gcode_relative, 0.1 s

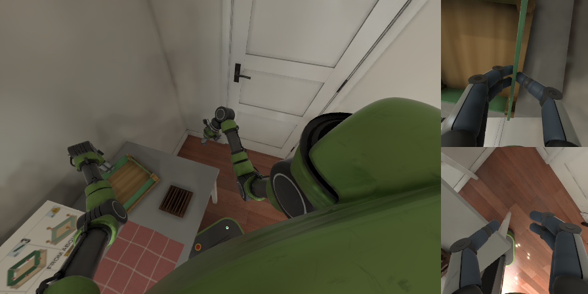R 570 -236 931, 23 0 -97, 9 -100 2, 50, tips 0 -34 146, 12 33 147, -12 33 147. L 713 339 883, -11 -4 -99, 89 44 -11, 0, tips 0 9 144, 12 -8 147, -12 -9 146. Base. Camera 96 -35 1656, 47 -27 -84, -50 -87 0

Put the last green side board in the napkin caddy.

T1 G91 G1 X0.0 Y0.0 Z0.0 A0.0 B0.0 C0.0 S50.5
T2 G91 G1 X-0.1 Y-0.1 Z-5.0
